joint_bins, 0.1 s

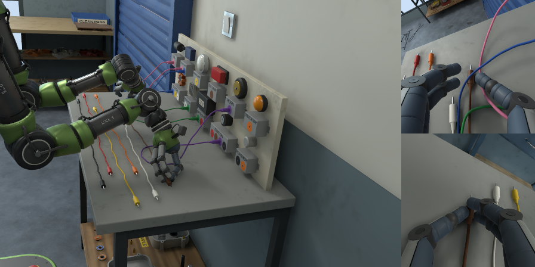R joints -18 12 96 -38 -88 149, 541 -247 16, -12 -82 -55, -85 -21 49, 1, tips 0 -8 143, 12 7 147, -12 14 148. L joints -2 7 106 -33 -80 138, 537 378 49, -10 82 -57, 90 -17 -40, 20, tips 0 19 145, 12 -18 147, -12 -18 147. Torso joints 547. Base. Camera 229 -1190 580, 35 85 -39, 93 -34 9

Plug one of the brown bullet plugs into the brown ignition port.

128 128 128 128 128 128 0 128 139 122 128 120 123 128 119 123 128 128 128 128 128 128 40 128 128 128 128 128 128 128 128 128 128 128 128 128
